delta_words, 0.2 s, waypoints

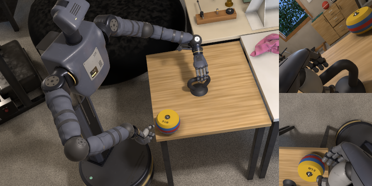R -145 1441 968, 56 37 74, -19 93 -32, 34, tips 15 22 124, 21 71 125, 4 71 125, -13 72 122, -28 74 109. L 134 1532 1381, 2 94 -33, -7 34 94, 46, tips 15 -16 124, 21 -77 125, 4 -78 125, -12 -78 122, -27 -80 109. Base. Camera 1640, -11 76 64, 99 14 0

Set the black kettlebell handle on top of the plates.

R right 0i500500500m500500500r500500500l500500500 L right 1 down 12 near 4 tipaway 0 close 8t500496500i500505500m500505500r500505500l500503500 B500500500
